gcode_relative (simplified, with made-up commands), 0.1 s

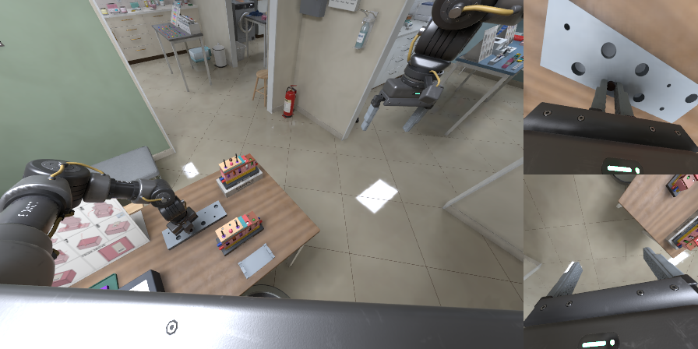R 560 -337 1316, 0 0 -100, 0 100 0, 110. L 413 345 833, 0 0 -100, 80 -61 0, 14. Base. Camera 126 3 1621, 62 3 -78, 4 -100 0

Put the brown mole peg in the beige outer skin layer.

T2 G91 G1 X0.1 Y-0.1 Z2.9 A0.0 B0.0 C0.0 S0.4
